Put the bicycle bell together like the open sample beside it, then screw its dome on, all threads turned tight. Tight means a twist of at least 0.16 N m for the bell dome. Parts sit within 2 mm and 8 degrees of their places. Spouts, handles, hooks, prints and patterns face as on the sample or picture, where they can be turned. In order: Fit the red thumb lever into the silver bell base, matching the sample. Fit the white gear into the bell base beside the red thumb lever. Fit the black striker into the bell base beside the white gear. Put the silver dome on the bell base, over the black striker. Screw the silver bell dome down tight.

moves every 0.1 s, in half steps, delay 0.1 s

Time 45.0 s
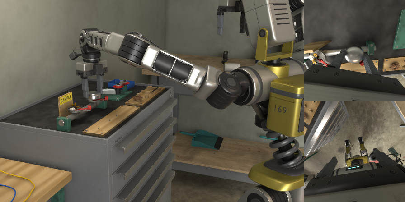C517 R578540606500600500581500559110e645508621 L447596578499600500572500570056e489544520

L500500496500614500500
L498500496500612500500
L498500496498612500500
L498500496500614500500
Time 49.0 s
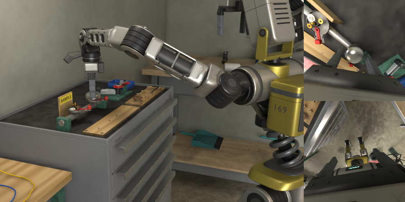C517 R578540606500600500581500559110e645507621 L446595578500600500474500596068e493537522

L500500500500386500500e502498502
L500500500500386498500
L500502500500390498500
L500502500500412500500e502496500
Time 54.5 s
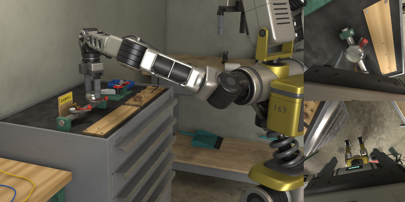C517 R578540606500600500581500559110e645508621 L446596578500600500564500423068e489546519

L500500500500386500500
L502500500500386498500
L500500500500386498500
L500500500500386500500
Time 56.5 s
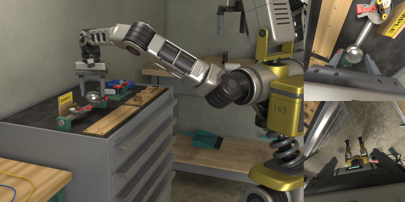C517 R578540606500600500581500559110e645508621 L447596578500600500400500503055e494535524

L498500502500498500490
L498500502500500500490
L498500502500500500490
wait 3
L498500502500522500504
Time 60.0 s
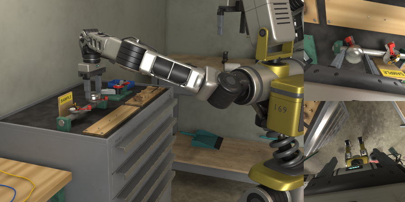C517 R578540606500600500581500559110e645507621 L447596578500600500452500412055e488547519

hold
hold
L500500500502498500500
L500498500502486500500
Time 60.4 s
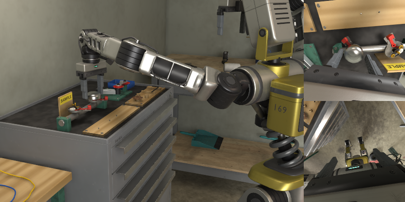C517 R578540606500600500581500559110e645507621 L446596578500600500440500420067e488547519

L500498500500468500500
L502498500498436500500
L500498500500408500500
L500498500500394500500
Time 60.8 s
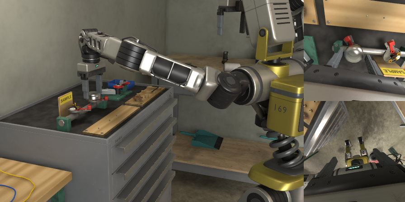C517 R578540606500600500581500559110e645507621 L447596578500600500462500408067e488547519

L500498500500390500500
L500500500500390500500
L500500500500390500500
L500500500500390498500
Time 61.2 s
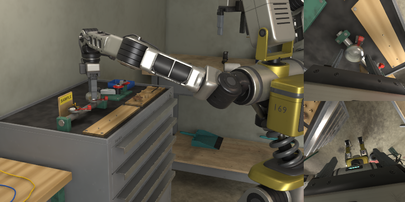C517 R578540606500600500581500559110e645507621 L446596578500600500539500408067e489545519

L500500500498388498500
L500500500498388500500
L500498500500390500500
L500498500500390500500
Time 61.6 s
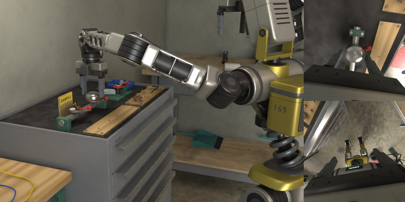C517 R578540606500600500581500559110e645507621 L446596578500600500594500466067e490543520

L500500500500390500500
L500500500500390500500
L500500500500390498500
L500500500500390498500
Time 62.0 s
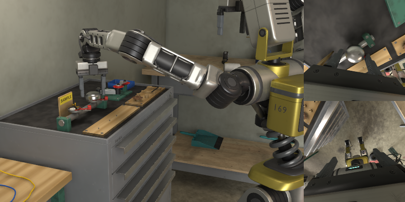C517 R578540606500600500581500559110e645507621 L446596578500600500590500544067e491541521

L500500502500390500500
L500500500500390500500
L500500500498390500500
L500500500498390498500
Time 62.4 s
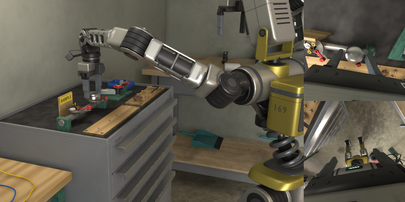C517 R578540606500600500581500559110e645507621 L446596578500600501530500595067e492538522

L500500500500390500500
L500500500500390500500
L502500500500390500500e500500500
L500500500500390500500
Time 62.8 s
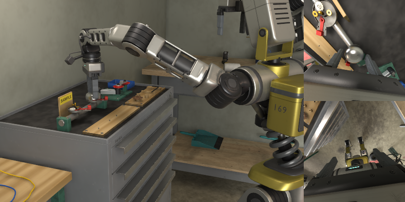C517 R578540606500600500581500559110e645507621 L447596578500600500451500587067e493536524

L500500498500390500500e498502498
L500500500500390500500
L500502500500394500500
L500502500500420500500
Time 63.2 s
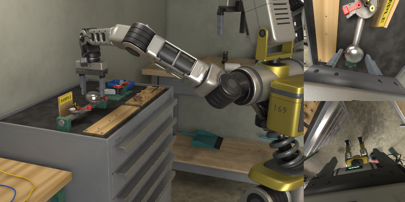C517 R578540606500600500581500559110e645508621 L447596578500600500403500525067e494536523

L500502500500452500495
L500502500500478500500
L500502502500492500495
L500500500500498500495
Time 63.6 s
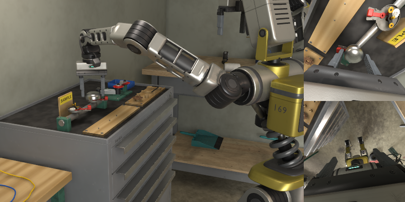C517 R578540606500600500581500559110e645508621 L447596578500600500401500484062e494534524

L500500500500500500495
L498500500500502500495
hold
L498500500500500500495
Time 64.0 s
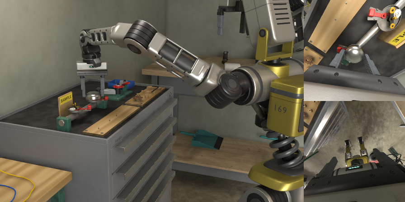C517 R578540606500600500581500559110e645508621 L447596578500600500401500483057e494534524

L498500500500500500504
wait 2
L498500500500534500500
L498500500500570500500
L498500500500594500500
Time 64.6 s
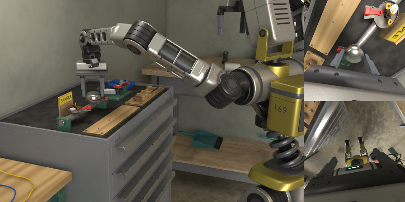C517 R578540606500600500581500559110e645508621 L447596578500600500400500499057e494535524

L498500500500608500500
L498500500502614500500
L498500500502614500500
L498500498500614500500
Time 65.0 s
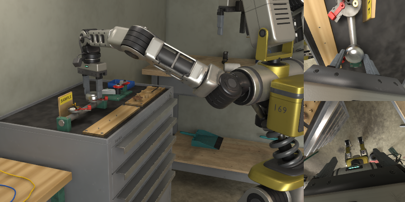C517 R578540606500600500581500559110e645508621 L447596578501600500428500570057e492538522

L498500498500614502500
L498500500502614502500
L498500500502614500500
L498500498502614500500
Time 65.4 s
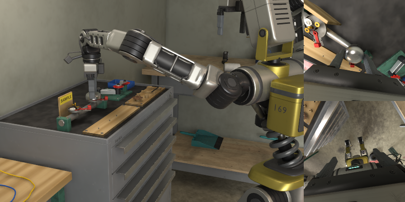C517 R578540606500600500581500559110e645508621 L447596578500600500504500600057e491541521

L498500498502614500500
L498500498502614500500
L498500498502614500500
L498500498502612500500
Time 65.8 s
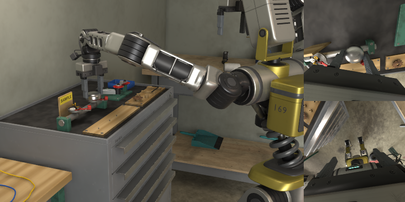C517 R578540606500600500581500559110e645508621 L447596578500600500577500564057e490543520

L498500498500612500500
L498500498500614500500
L498500498500614500500
L498500498500614500500
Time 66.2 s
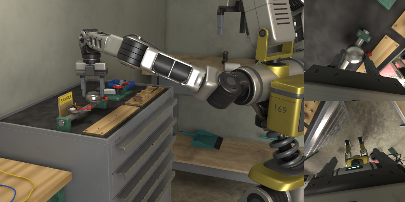C517 R578540606500600500581500559110e645508621 L447596578500600500599500486057e489545520

L498500498500612500500
L498500498500600500500
L498500498500586500500
L498500498500570502500
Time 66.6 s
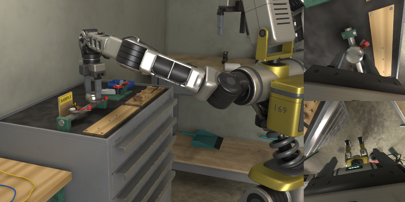C517 R578540606500600500581500559110e645508621 L447596578501600500562500421057e488547520

L498500498502558502500
L498500498502554500500
L498500498500558500500
L498500498500560502500e500496502
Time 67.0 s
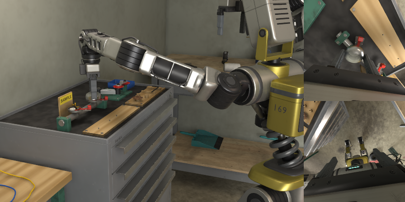C517 R578540606500600500581500559110e645508621 L447596578501600500522500402057e488547519

L500500498500562500500
L502500498500562500500
L500500498500562500504
L500500498500558500500
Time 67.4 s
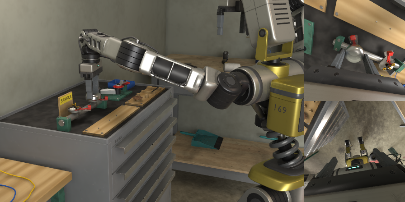C517 R578540606500600500581500559110e645508621 L446596578500600500477500403056e488547519

L500500498500548500500
L502500498500530500504
L502500496500514500504
hold
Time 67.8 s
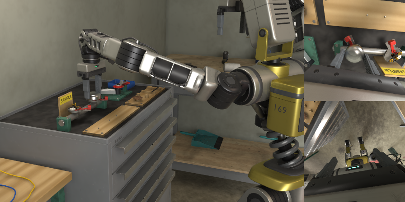C517 R578540606500600500581500559110e645508621 L447596578500600501452500412057e488548519

hold
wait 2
L500500498498512500500
L500500498498520500500
L500500498498522500500
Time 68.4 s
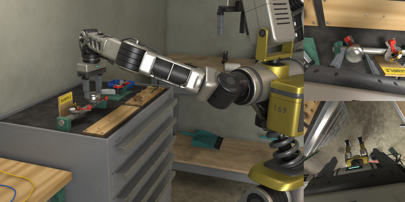C517 R578540606500600500581500559110e645508621 L447596578500600501449501414057e488548519

L500500496500522500500
hold
L498502498500506500500
L498502498
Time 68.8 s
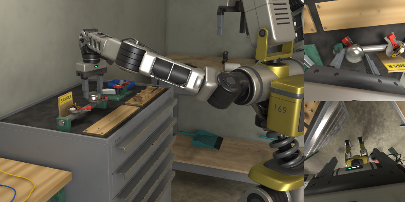C517 R578540606500600500581500559110e645508621 L447596578500600501438501421057e488548519

hold
L498502498498500500511
hold
hold
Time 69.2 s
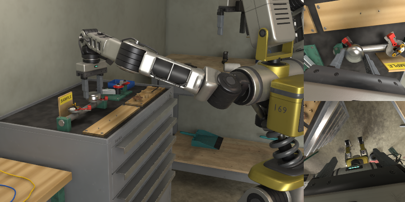C517 R578540606500600500581500559110e645508621 L447596578500600500437501422062e488548519

hold
L502498500500496500500
L502498500500474500500
L500496500500446500500
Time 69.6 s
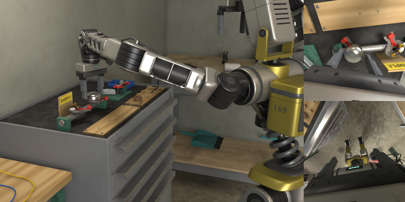C517 R578540606500600500581500559110e645508621 L446596578500600500438500421068e488548519

L500496500500418500500
L500498500500398500500
L500500500500388500500
L500500500500390500500
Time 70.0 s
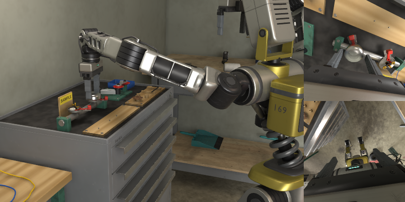C517 R578540606500600500581500559110e645508621 L446596578500600500489500401068e488547519

L500502500498406500500
L500504500500428500493
L500502502500460500500
L500500500500486498493
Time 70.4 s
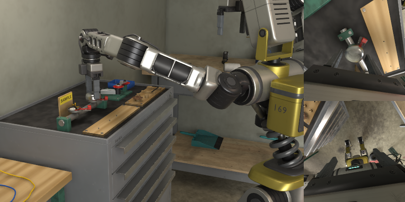C517 R578540606500600500581500559110e645508621 L446596578500600500554500416061e489545519

hold
L500500500500500500493
hold
hold
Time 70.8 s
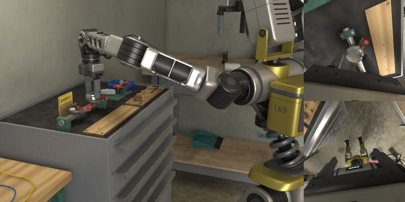C517 R578540606500600500581500559110e645508621 L446596578500600500560500420056e489545520

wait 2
L500500500500514500500
L500500500500530500500
L500502500500548500504
L500502500500560500500
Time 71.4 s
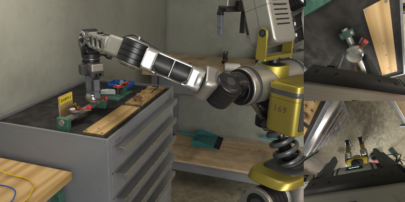C517 R578540606500600500581500559110e645508621 L446596578500600500553500415057e489545520

L502500500500564500504
L500500500500562500500
L500500498500562500504
L500500498500562500500
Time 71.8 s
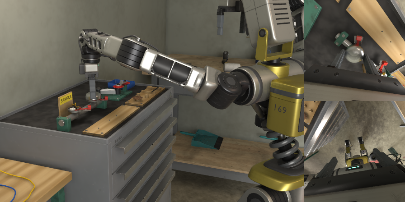C517 R578540606500600500581500559110e645508621 L446596578500600500512500401057e488546520

L500500498500552500504
L500500498500540500500
L500500498500522500500
L500500498500508500504
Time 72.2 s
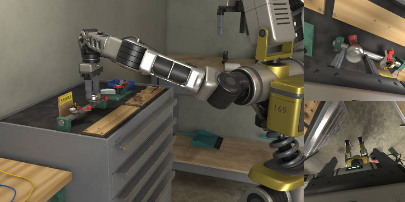C517 R578540606500600500581500559110e645508621 L446596578500600500475500403057e488547520

hold
L500500498500500500504
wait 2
L500500498500498500518
hold
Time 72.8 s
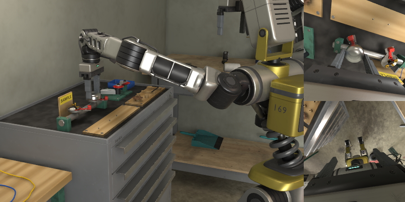C517 R578540606500600500581500559110e645508621 L447596578500600500471500404056e488547519

hold
L500500500
L500498500
L500490500
L500474500
